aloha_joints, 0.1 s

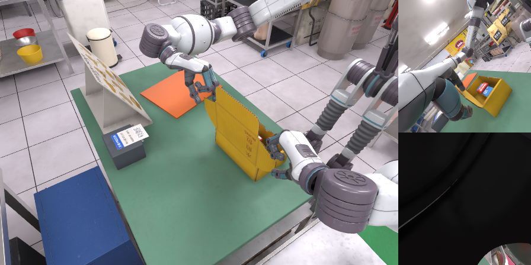R joints 61 31 -31 69 111 -101 -93, 706 -171 194, -5 50 -87, -47 76 46, 29, tips 21 24 154, 22 92 155, 8 54 93. L joints 65 41 -49 79 123 -82 -90, 690 143 192, 1 -49 -87, 36 81 -45, 29, tips 21 -24 153, 22 -92 154, 8 -54 93. Torso joints 543. Base. Camera 1068 398 731, -35 -60 -72, -86 52 -1
[1.131, 0.710, -0.853, 1.376, 2.149, -1.430, -1.573, 0.24, 0.021, -0.024, 0.153, 0.022, -0.092, 0.154, 0.008, -0.054, 0.093, 1.069, 0.538, -0.549, 1.208, 1.945, -1.770, -1.621, 0.24, 0.021, 0.024, 0.154, 0.022, 0.092, 0.155, 0.008, 0.054, 0.093, 0.543, 0.000, 0.000, 0.000]

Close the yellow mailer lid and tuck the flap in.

[1.111, 0.711, -0.847, 1.436, 2.113, -1.339, -1.515, 0.24, 0.022, -0.024, 0.153, 0.022, -0.092, 0.155, 0.008, -0.054, 0.093, 1.028, 0.544, -0.532, 1.294, 1.923, -1.680, -1.557, 0.25, 0.021, 0.023, 0.153, 0.021, 0.092, 0.155, 0.008, 0.055, 0.093, 0.543, 0.000, 0.000, 0.000]
